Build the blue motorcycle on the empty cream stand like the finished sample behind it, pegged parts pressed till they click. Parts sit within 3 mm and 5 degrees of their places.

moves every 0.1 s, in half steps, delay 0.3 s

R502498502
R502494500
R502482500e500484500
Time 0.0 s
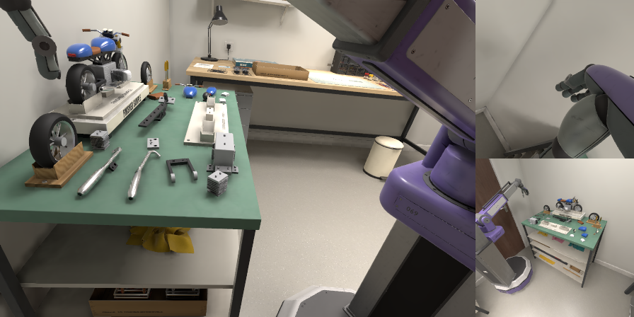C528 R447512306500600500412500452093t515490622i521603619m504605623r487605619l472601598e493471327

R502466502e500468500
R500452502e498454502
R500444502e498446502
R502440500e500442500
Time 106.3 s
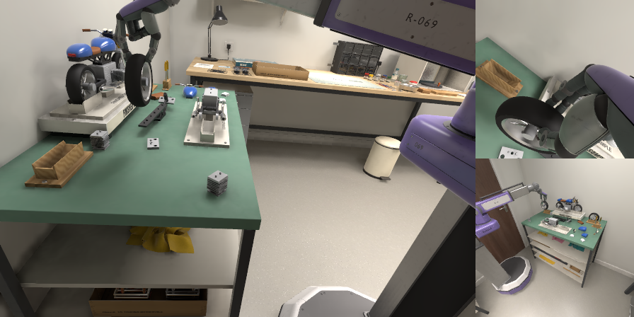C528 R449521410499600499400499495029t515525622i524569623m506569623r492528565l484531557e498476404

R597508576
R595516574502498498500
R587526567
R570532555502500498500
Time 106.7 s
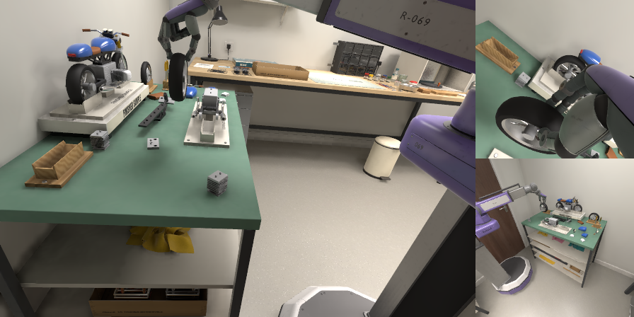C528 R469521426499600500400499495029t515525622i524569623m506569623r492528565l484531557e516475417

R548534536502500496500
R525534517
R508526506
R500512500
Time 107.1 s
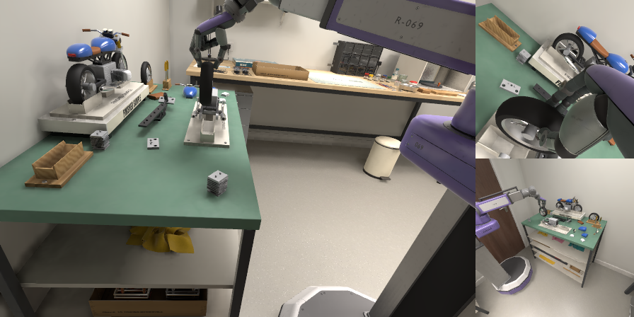C528 R485526439500600500400500494029t515525622i524569623m506569623r492528565l484531557e532479428

hold
hold
R502498500
R502500500
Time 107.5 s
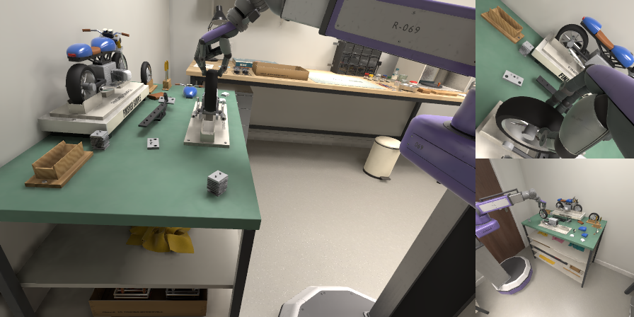C528 R487531440501600501400501494029t515525622i524569623m506569623r492528565l484531557e534484430

R500512500500500502500
R498528500498500502500
R498540500498500502500i498488497m500488496r500501497
R500544500
R502546498
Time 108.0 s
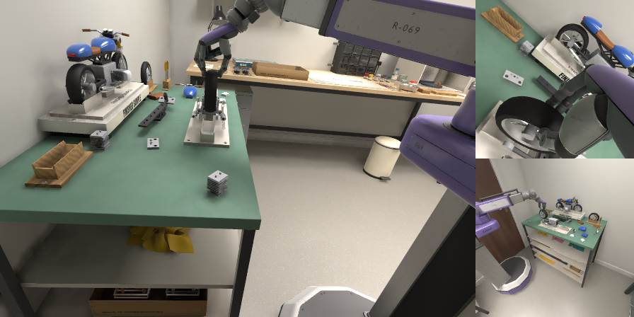C528 R487532440501600501400501494029t515525622i524569623m506569623r492528565l484531557e534485429

R502546498
R500544498
R500536500
R500526500
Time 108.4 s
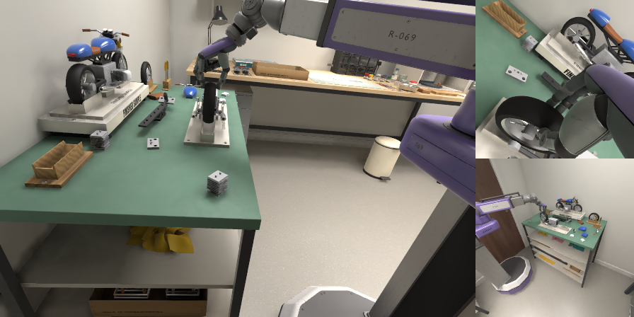C528 R487542440500600500400500494029t515525622i523569623m506569623r492529564l484531557e534493430

R502516500
R502508500
hold
hold
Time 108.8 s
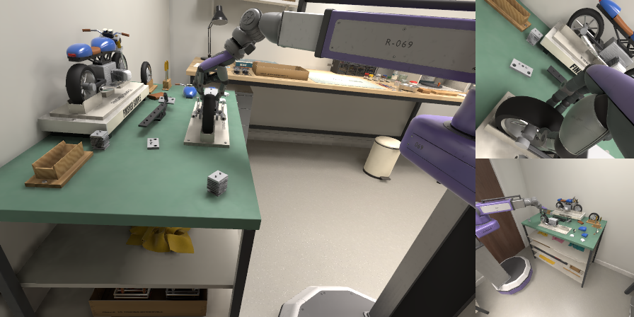C528 R487550440500600500400500494029t515525622i523569623m506569623r493529564l484531557e534499430

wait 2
R500496498
hold
R500498498
hold
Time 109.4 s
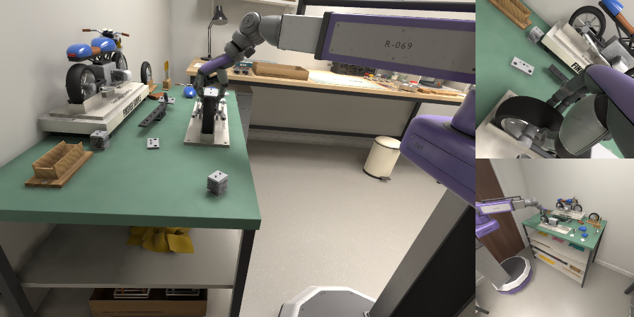C528 R487551440500600500400500494029t515525622i523569623m506569623r493529564l484531557e534500430

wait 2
Rt501511497i499494499m500494498r500500499l500500501
Rt501500500i500501500m500499500r500500501l501500500
Rt500499500m500501500r499500500l501500500
Ri500501500m500501500r500500499l501500500
Rt500500499i500501500m500501500r500500499l499500500
Rt500499500i500501500m500501500l500500501
Rt500496500i500504500m500504500l500500501
Rl501500500
Ri500502500r500500503l500500502
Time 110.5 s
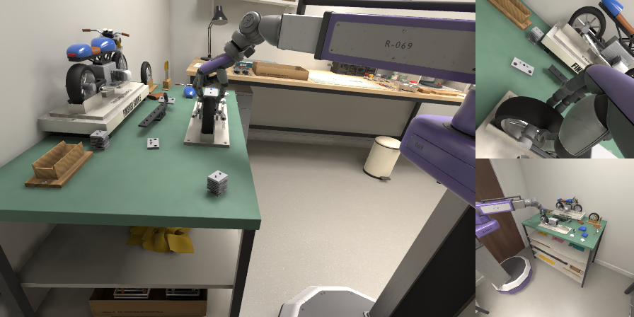C528 R486551440500600500400500494033t515523622i523571623m506571623r493529565l483531556e534500430

Rt500499500i500501500r499500503l500500508
Rr499501509l499500507
Rl499501510
hold
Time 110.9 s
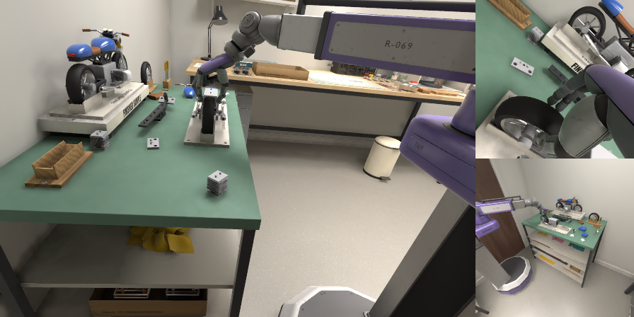C528 R487551440500600500400500494040t515520622i523574623m506575623r493529566l483531557e534500430

Rt500501500r500501503l500501506
Rr500501503l500501502
R500496500l500501502
R500482500r499501502l500501502
